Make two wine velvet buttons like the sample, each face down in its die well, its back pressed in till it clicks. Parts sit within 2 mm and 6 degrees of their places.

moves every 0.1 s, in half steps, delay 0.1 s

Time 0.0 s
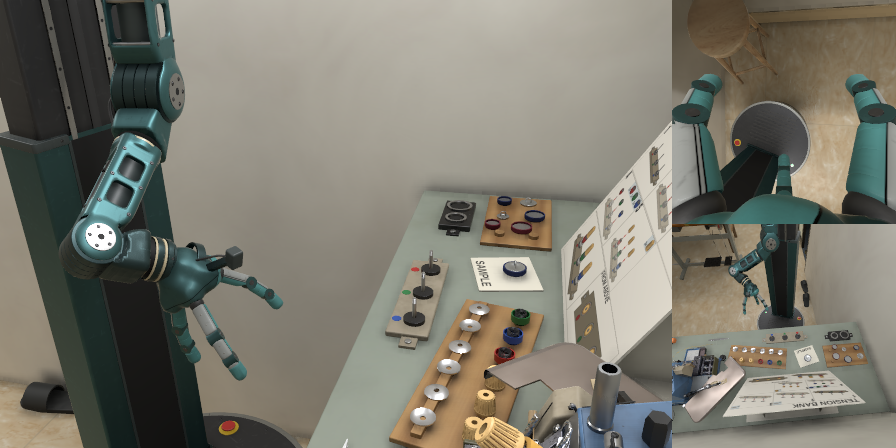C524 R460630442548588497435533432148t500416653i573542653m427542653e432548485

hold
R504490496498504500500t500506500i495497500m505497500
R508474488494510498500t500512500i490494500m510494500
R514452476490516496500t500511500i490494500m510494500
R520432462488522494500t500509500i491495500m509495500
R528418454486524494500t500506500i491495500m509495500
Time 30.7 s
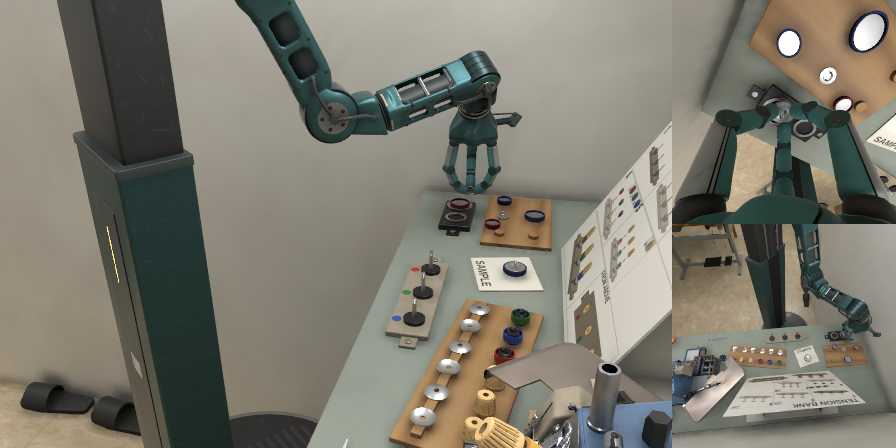C524 R564614543501600500481500402017t500484652i514508652m485509652e497567514

R484512502
hold
hold
hold
R500510500
R502518500
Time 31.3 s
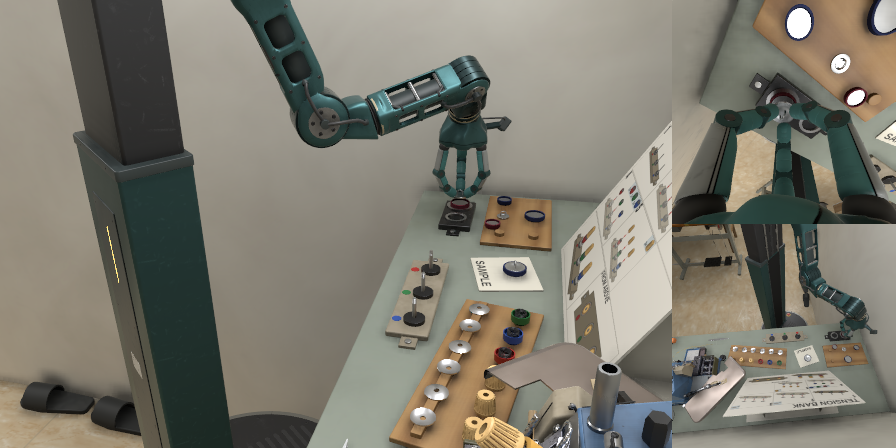C524 R561616544500600500481500402017t500484652i514508652m485509652e493568513

R500520500
R500514500
R500508500
hold
hold
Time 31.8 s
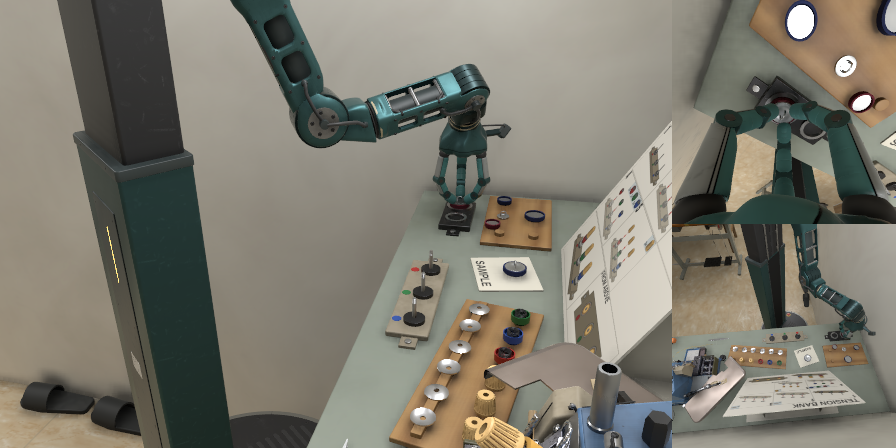C524 R561620544500600500481500402017t500484652i514508652m485509652e493568513

Ri491495495m509495495
Rt500502499i496498498m504498498
Rt500496500i502501500m499501500
Rt500494500i505503500m496502500
Rt500494501i505503501m496502501
R500500500t500495501i505503501m496503501
R500494500t500498500
R498482502i501500500m497502501
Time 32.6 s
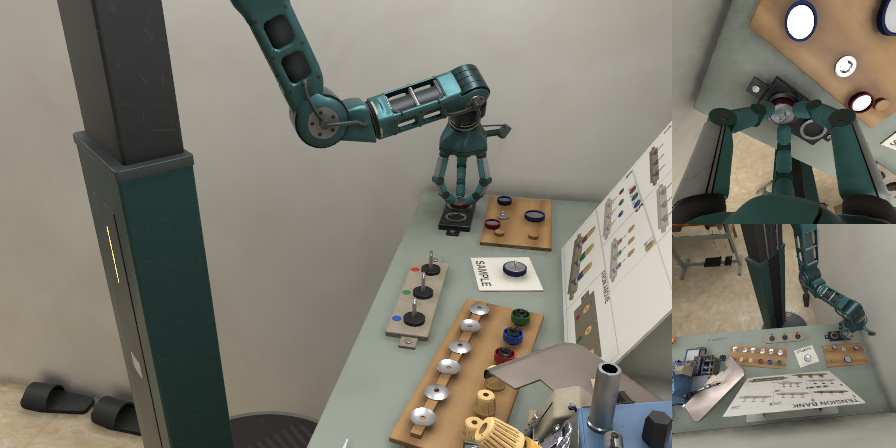C524 R561620544500600500481500402026t500478652i519511652m482510652e493568513

R498478502t500501500m499500500
Rm501500500
hold
hold
hold
Rt500505500i496498500m504498500
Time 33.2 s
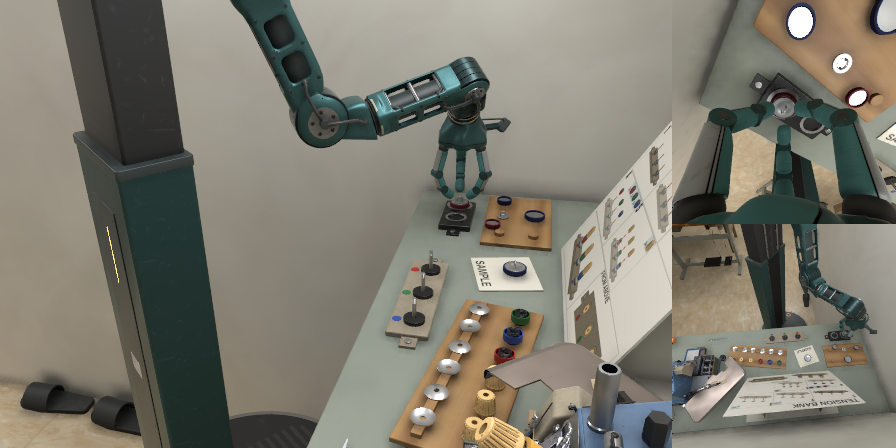C524 R560617544500600500481500402028t500478652i520511652m481511652e493568513

hold
Rt500505500i496498500m504497500
Rt500505500i496497500m505497500
Rt500505500i496498500
Rt500505500i496497500m505497500
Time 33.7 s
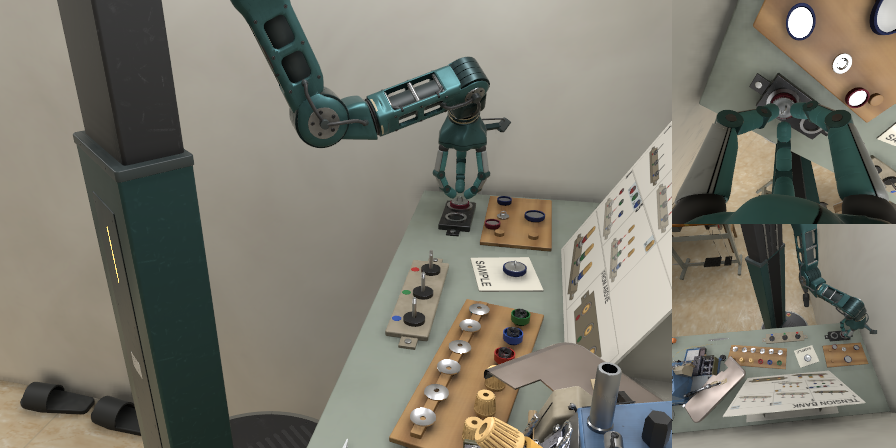C524 R560617544500600500481500402015t500485652i515508653m486508653e493568513

Rt500505500i495497500m505497500
Rt500505500m505497500
Rt500505500i495497500m505497500
Rt500505500i495497500m505497500
R500502502i495497500
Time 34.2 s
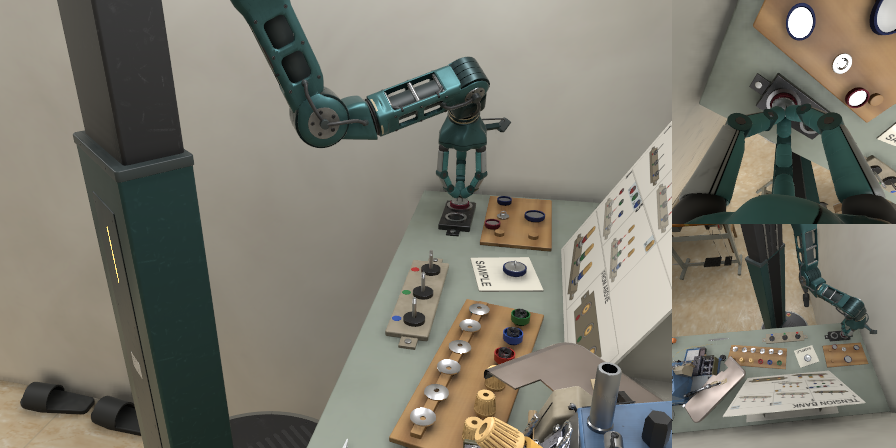C524 R560617544500600500481500402001t500492653i509505653m492504653e493568513

R500506502t500504498i496498498m505497497
R500510500t500506497i494496496m507496496
R500514498t500507497m508495496
R500516498t500507497i492495496m509495496
R498520500i491495496m510494495
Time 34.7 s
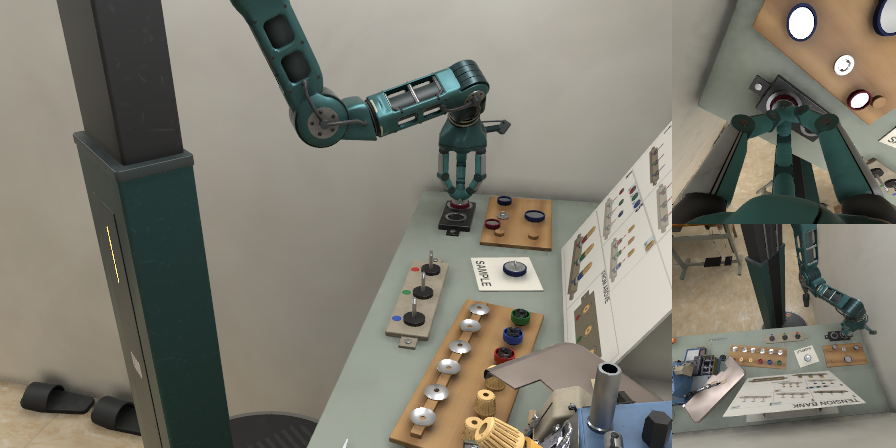C524 R561618544500600501481501402000t500496652i507504653m494504653e493568513

R498528500498500500500t500506497
R498534500
R496536500
hold
R498528500
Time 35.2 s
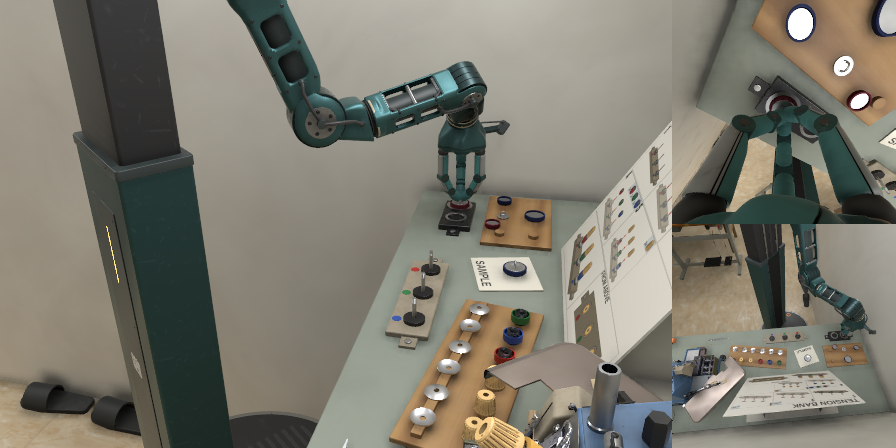C524 R561619544502600501481501402000t500497651i506504653m494504653e493568514

R498518500
R498508500
R500498500
R500494500
R500494502
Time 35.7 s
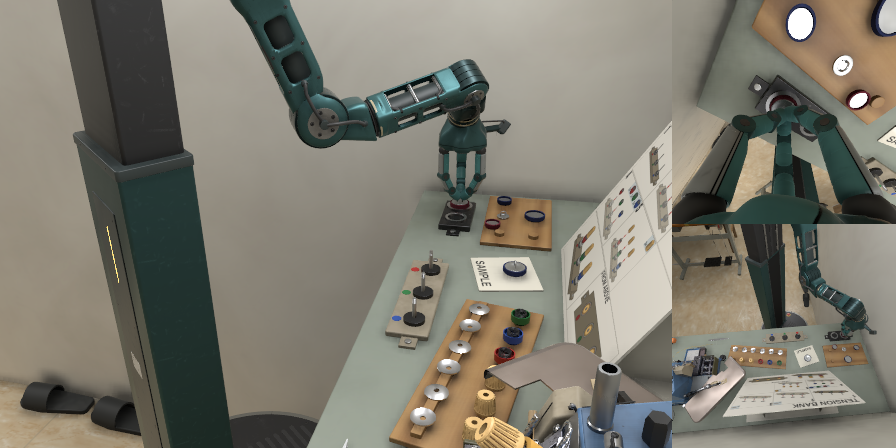C524 R561618544500600500481500402000t500496652i507504653m493504654e493568514

Rt500504498i493496496m509495495
hold
Rt500506497i491495495m511494494
Ri490494494m512493493
Rt500508496i489494493m512493492
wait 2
R500488498t500503497i494496495m508496494
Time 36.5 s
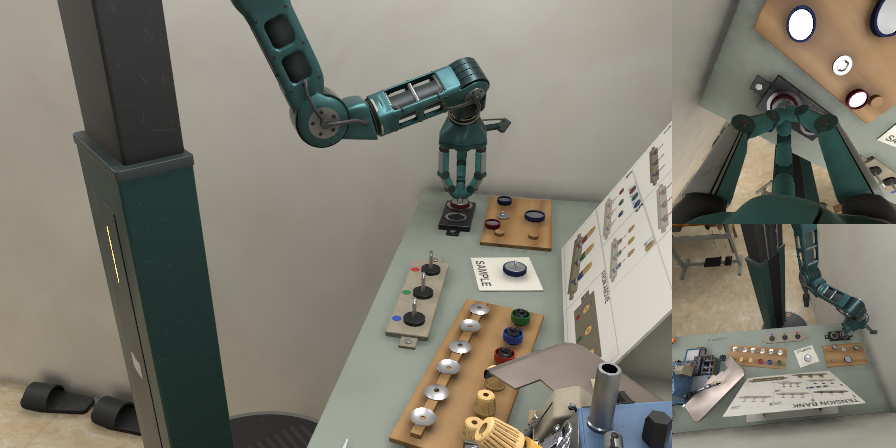C524 R561617544500600500481500402000t500495653i507504654m493504654e493568514

R502476494500498500500t500490499i505503498m496502497
R514474474t500480500i514508499m486508499
R523482450500496500500t500480501i515509500m485509500
R533490428500494500500
R539498418500492500500
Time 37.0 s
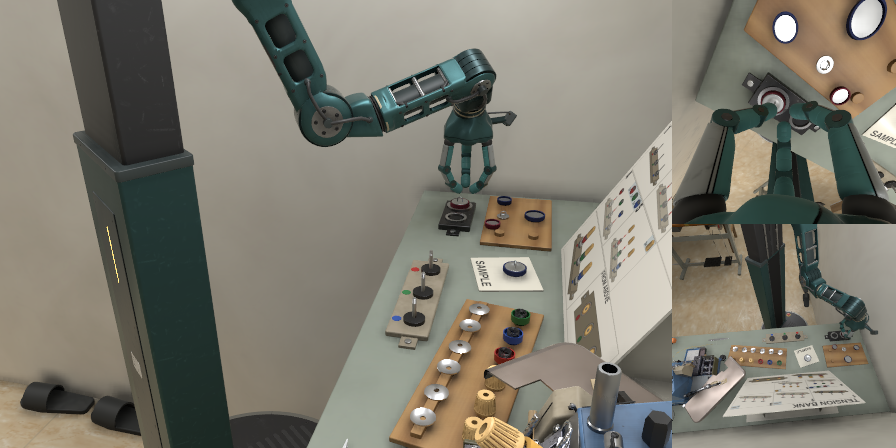C524 R563613539501600500483500401025t500478652i517510652m483510652e496567512

R537506424500492500500t500499500i501501500m498501500
R529512438500492500500
R518520460500494500500
R508526482498496500500
R502520496
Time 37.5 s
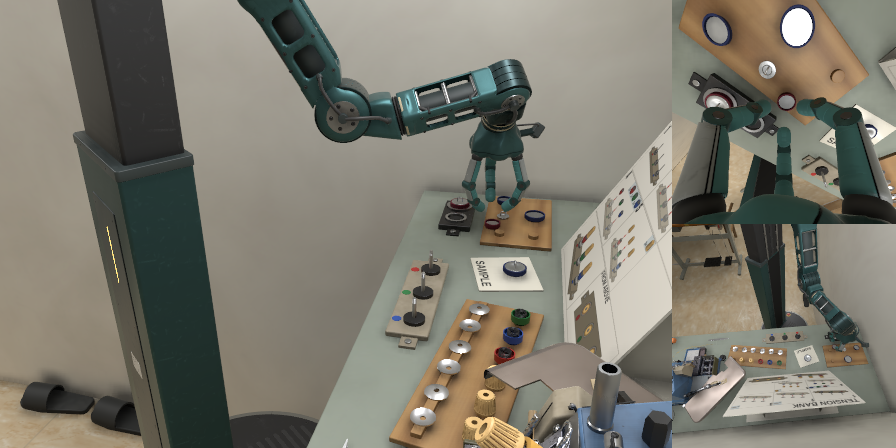C524 R571615521500600501490501401036t500474652i523513652m477513653e504564506

hold
hold
hold
R500512502
R500524502
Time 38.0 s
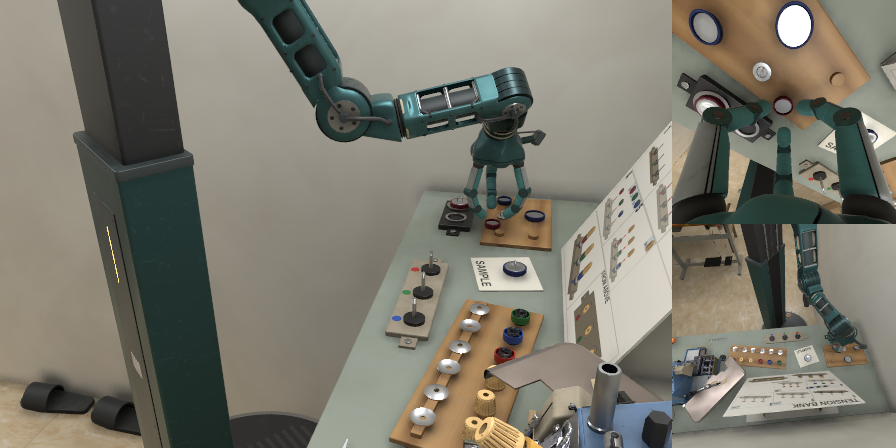C524 R572617521500600500490500400036t500474652i523513652m477513653e504564506

R500524502
R500518500
R500512500
hold
hold
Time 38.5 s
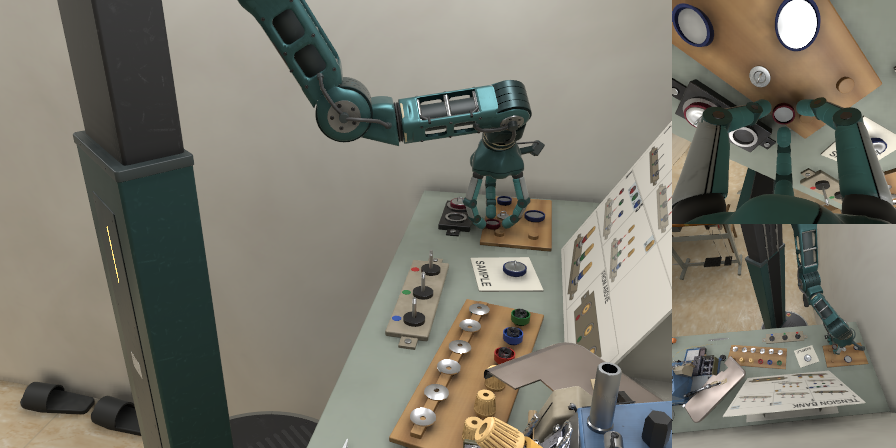C524 R572622521500600500491500400036t500474652i523513652m477513653e504564506

hold
Rt500505500i496498500m505497500
hold
Rt500505500i496498500m505497500
Rt500505500i496498500m505497500
Rt500505500i496497500m505497500
Rt500502499i497498499m504498498
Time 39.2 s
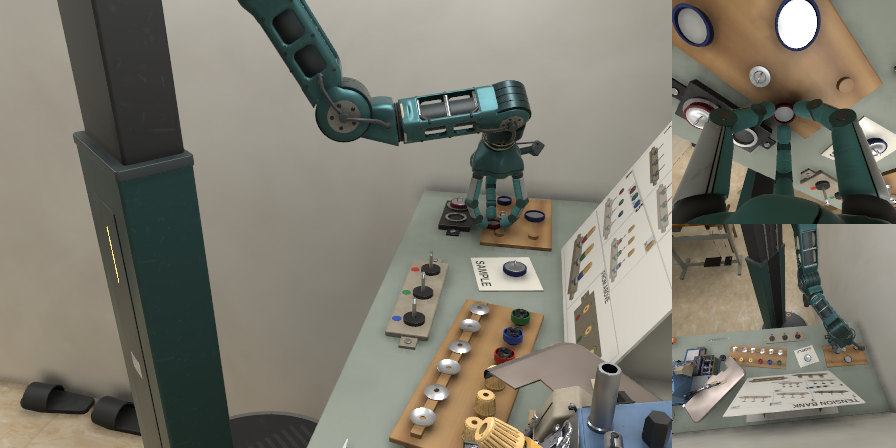C524 R572622521500600500490500400026t500479653i519511653m482510653e504564506

Rt500506497i492495496m509495495
Rt500510495i487492493m514492492
Ri488493493m512493493
Rt500503499i495497498m505497498
Rt500502500i495497498m505497498
Rt500503499m506496497
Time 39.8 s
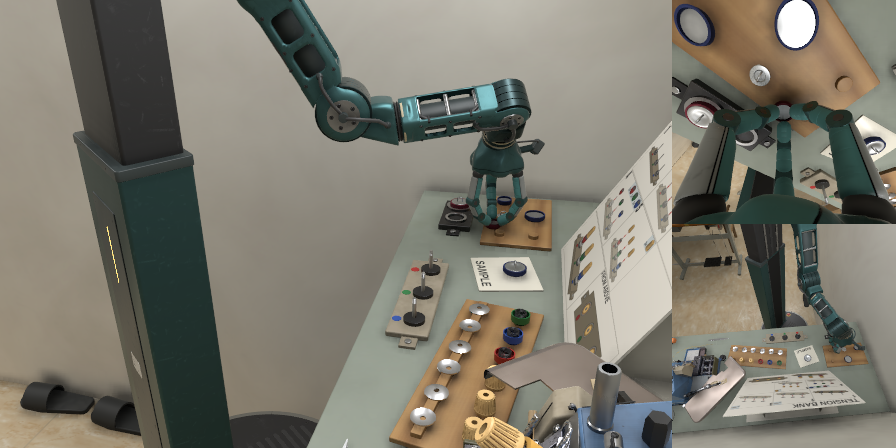C524 R572622521501600500490500400015t500485650i514508651m487507651e504564506

Ri493496497m507496497
R498504500t500504498i492495496m508495496
R498498500t500505497i491495495m509495495
R500488500t500506497i490494495m510494495
R500474502500506500500t500506498i491495496m508495496
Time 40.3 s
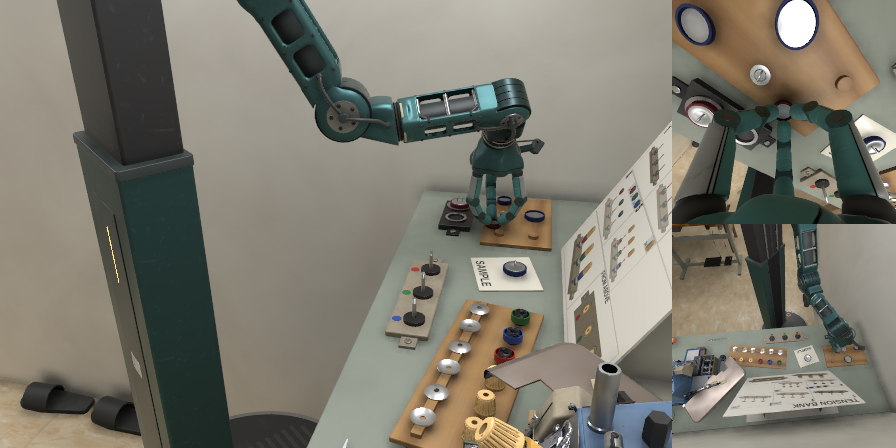C524 R571621521500600500490500400014t500484651i514508651m488507651e504564506

R496464504500514500500
R484460508500522500500t500506497
R474462514500528500500
R460474522500532500500t500504498i494496497m506497497
R450488529500534500500i494496496
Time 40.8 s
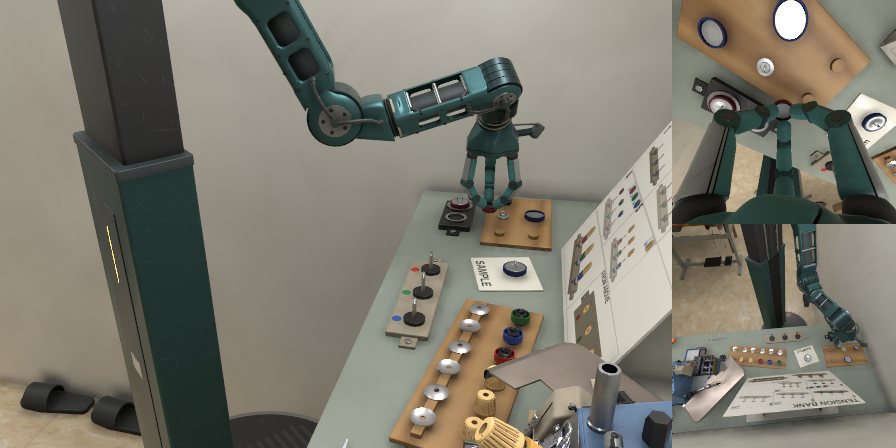C524 R569613523500600500476500403014t500484651i514508651m488507651e499566507

R448500531502534500500
R454508526500534500500
R468518518500530500500
R480524512500528500500
R490522506500520502500
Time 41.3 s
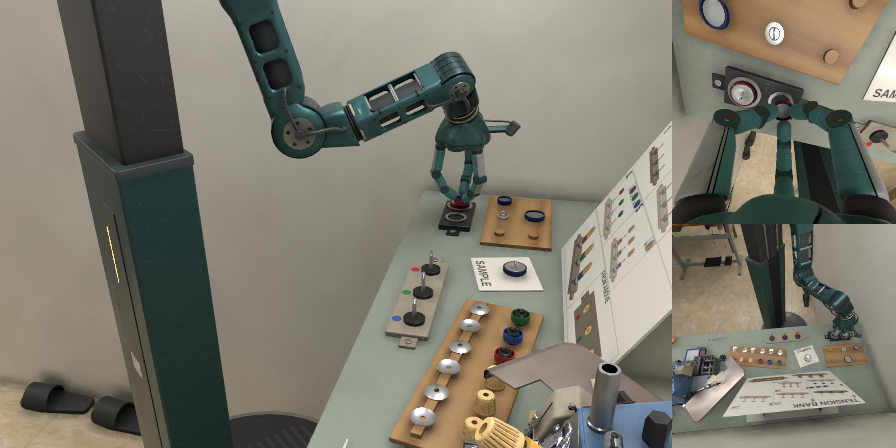C524 R557613529501600500448500415014t500484651i514508651m488507651e484571509

R498516502500514500500
R500510500
hold
hold
R498510500
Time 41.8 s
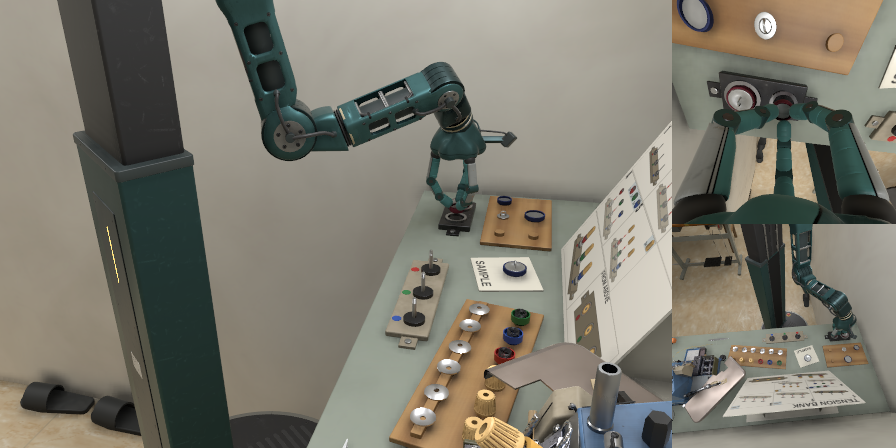C524 R556617530500600500438500421014t500484651i514508651m488507651e480572509

R498520500
R498522500
R500516500
hold
hold
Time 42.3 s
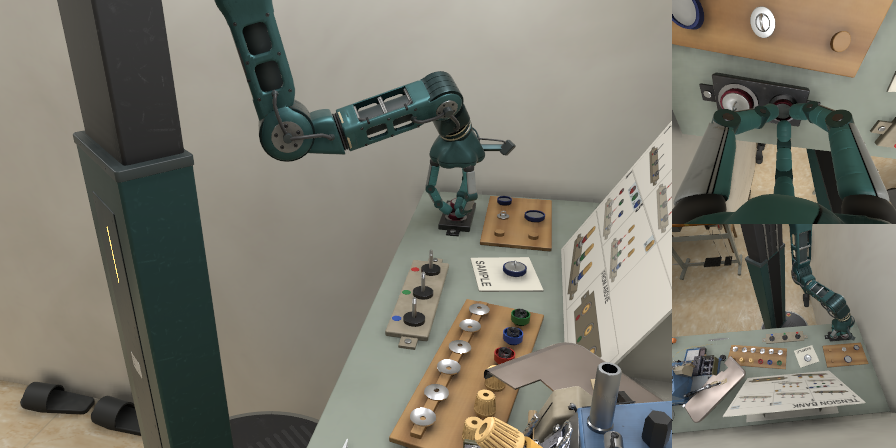C524 R556620530501600500439500421014t500484651i514508651m488507651e479572509

Rt500505497i492496496m507496496
Rt500507497i491495495m509495495
hold
Rt500504498i494497497m505497497
Rt500498500i501500500m497501500
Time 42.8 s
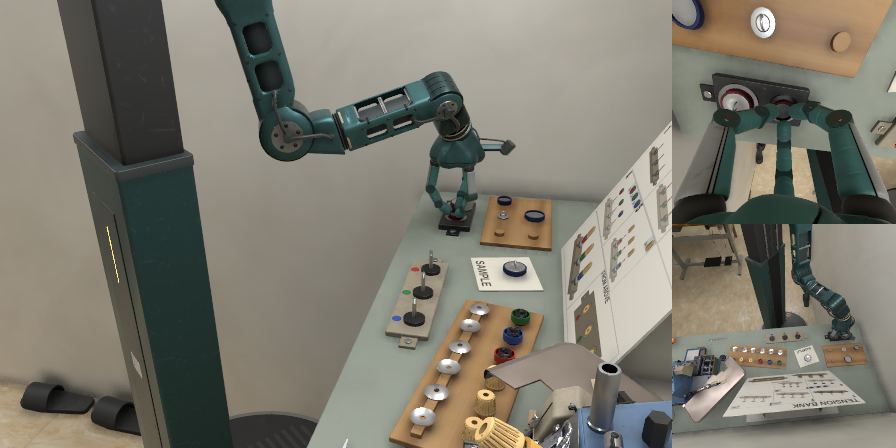C524 R556620530501600500439500421014t500484651i514508651m488507651e479572509

Rt500494501i505503501m492504501
Rt500493502i506504502m491505502
Rt500493502i507504502
R500498500i503502501m497502501
R500486500t500499500
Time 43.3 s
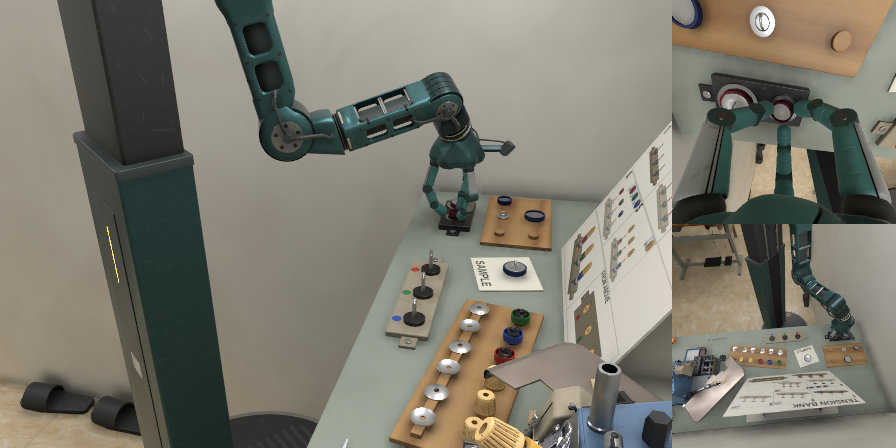C524 R555621530500600500439500421030t500476653i520512653m480511652e479572509

R502474500t500501500
R510464500
R518460500
R522470502
R522484502
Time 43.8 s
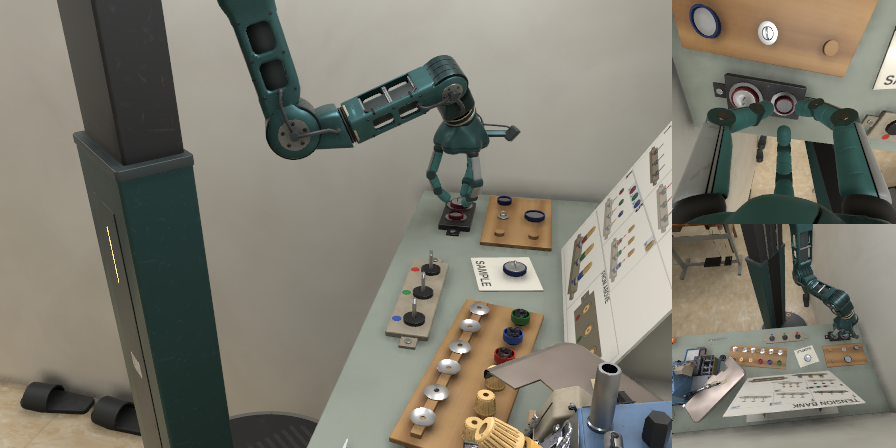C524 R558613530501600500439500421030t500477653i521512653m480512653e482572510

R514494502
hold
hold
hold
Rt500497501i502501501m497502501
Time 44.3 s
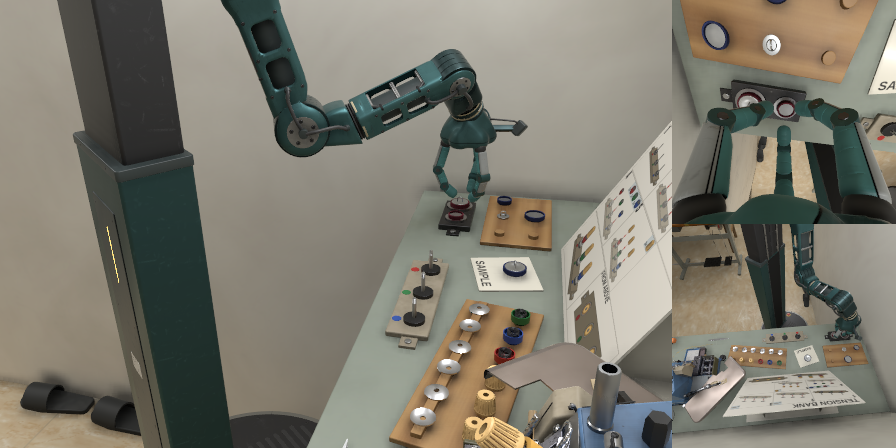C524 R560612530501600500439500421030t500477653i521512653m480512653e486571510

Rt500482504i515508504m485509504
Rt500464505i534519505m466520505
Rt500452501i545526500m455526500
Rt500459496i538522495m462522495
Rt500472494i523513494
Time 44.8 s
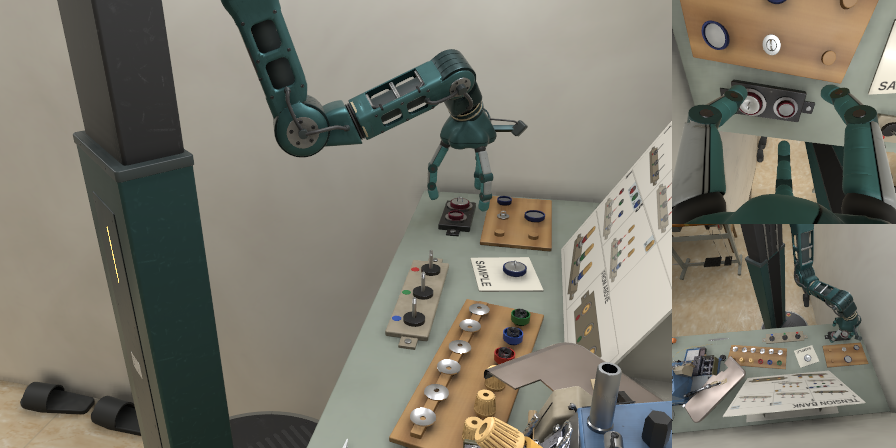C524 R560612530501600500439500421116t500434657i558533657m442533657e485571510

Rt500487496
Rm496502499
hold
R502500500t500506500i498499500m503499500
R518500502500502500500t500516500i493496500m508495500
